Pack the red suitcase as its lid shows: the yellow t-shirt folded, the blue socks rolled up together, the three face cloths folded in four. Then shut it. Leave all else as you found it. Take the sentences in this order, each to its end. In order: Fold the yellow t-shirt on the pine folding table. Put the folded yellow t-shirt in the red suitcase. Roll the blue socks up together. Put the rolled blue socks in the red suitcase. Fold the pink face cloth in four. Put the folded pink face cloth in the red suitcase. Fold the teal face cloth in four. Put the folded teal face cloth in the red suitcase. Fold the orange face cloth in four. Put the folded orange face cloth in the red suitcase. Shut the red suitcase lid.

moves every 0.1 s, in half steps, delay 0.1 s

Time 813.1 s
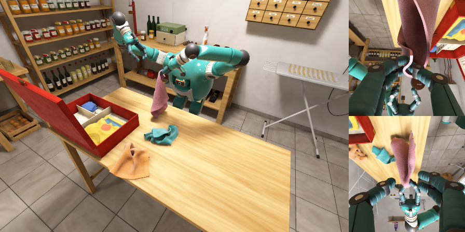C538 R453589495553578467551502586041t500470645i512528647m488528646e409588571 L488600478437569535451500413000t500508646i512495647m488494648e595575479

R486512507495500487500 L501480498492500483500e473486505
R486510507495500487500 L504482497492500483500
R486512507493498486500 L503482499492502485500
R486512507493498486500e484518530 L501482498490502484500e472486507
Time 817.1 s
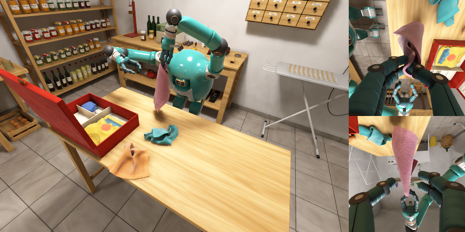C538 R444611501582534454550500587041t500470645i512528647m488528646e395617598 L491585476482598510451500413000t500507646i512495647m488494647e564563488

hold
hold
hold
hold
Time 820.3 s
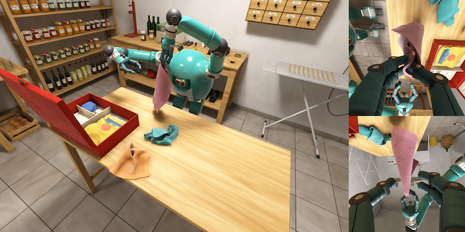C538 R444611501582534454550500587041t500470645i512528647m488528646e395617598 L491585476482598510451500413000t500507646i512495647m488494647e564563488

hold
hold
hold
hold
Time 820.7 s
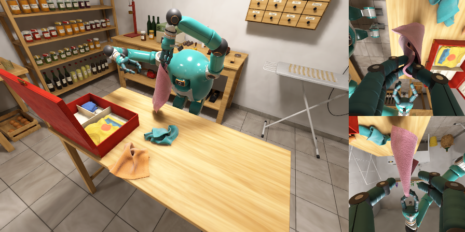C538 R444611501582534454550500587041t500470645i512528647m488528646e395617598 L491585476482598510451500413000t500507646i512495647m488494647e564563488

hold
hold
hold
hold
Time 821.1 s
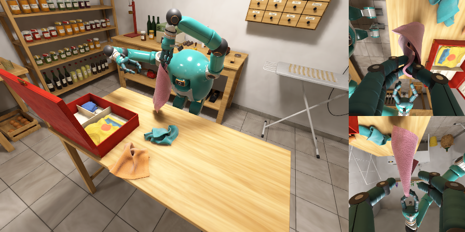C538 R444611501582534454550500587041t500470645i512528647m488528646e395617598 L491585476482598510451500413000t500507646i512495647m488494647e564563488

hold
L500500500497506501500
L500500500496512503500
L500500500498518504500
L501500498497522505500
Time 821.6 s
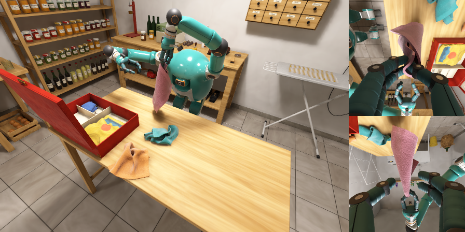C538 R444611501582534454550500587041t500470645i512528647m488528646e395617598 L490585476481598510446498416000t500507646i512495647m488494647e565563488

L501500498495524506500
L500498500495524506500
L500498500496524505500
L500500500497524505500
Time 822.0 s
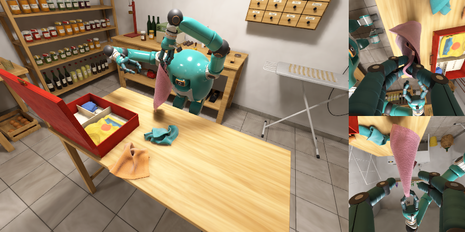C538 R444611501582534454550500587041t500470645i512528647m488528646e395617598 L490585475479597511432493427000t500507646i512495647m488495647e566565486

L501500498497524505500
L501500498495524506500
L500500500495524506500
L502500501497524505500
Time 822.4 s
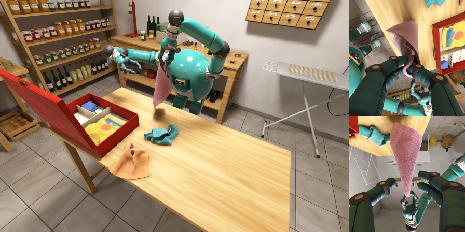C538 R444611501582534454550500587041t500470645i512528647m488528646e395617598 L491585475477597512420488441000t500507646i512495647m488495647e566566485

L500500500497524505500
L500500500495524506500
L500500500495524506500
L500500500497524507500
